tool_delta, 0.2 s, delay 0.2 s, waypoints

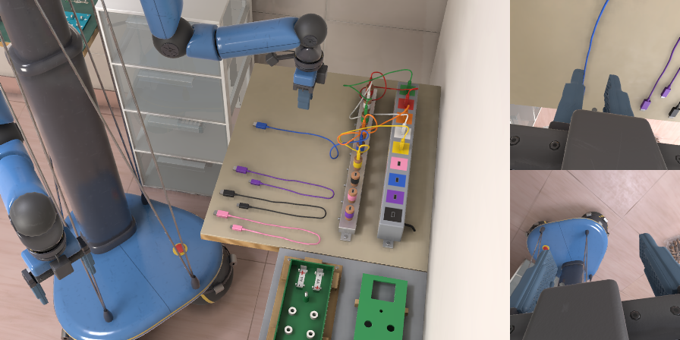R -406 1166 674, 0 100 0, -79 0 -62, 94. L 85 1240 1224, -3 100 2, -27 1 -96, 26. Base. Camera 1387, -3 78 63, 100 3 0

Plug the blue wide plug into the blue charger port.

R500500500 L458493529500480501500 B500500500
